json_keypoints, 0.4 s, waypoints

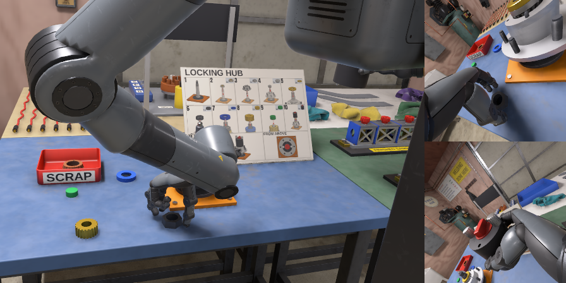R 349 -352 345, 41 88 -26, 91 -42 0, 77, tips 10 1 123, 28 93 125, 6 95 125, -17 96 121. L 376 146 26, 0 0 -100, -93 -36 0, 61, tips 17 -8 123, 27 -86 125, 6 -86 125, -13 -40 66. Base. Camera -294 539 505, 76 -55 -36, -56 -83 8
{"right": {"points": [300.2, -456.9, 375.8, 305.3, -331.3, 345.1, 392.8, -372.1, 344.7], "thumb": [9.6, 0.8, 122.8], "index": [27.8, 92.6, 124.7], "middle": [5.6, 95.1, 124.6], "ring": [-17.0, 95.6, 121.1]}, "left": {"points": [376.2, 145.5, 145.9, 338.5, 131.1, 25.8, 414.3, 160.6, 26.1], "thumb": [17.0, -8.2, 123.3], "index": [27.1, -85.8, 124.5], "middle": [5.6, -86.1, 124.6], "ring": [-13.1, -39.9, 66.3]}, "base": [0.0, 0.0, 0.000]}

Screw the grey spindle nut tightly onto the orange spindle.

{"right": {"points": [299.3, -456.4, 378.2, 311.1, -334.0, 347.3, 385.0, -368.4, 347.1], "thumb": [18.4, 42.9, 118.6], "index": [26.7, 69.5, 123.8], "middle": [4.6, 82.0, 123.7], "ring": [-15.9, 90.5, 121.5]}, "left": {"points": [375.0, 146.6, 137.9, 337.5, 131.8, 17.7, 413.3, 161.5, 18.0], "thumb": [17.0, -8.4, 123.3], "index": [27.6, -86.0, 124.5], "middle": [5.6, -86.3, 124.7], "ring": [-13.3, -39.8, 66.4]}}
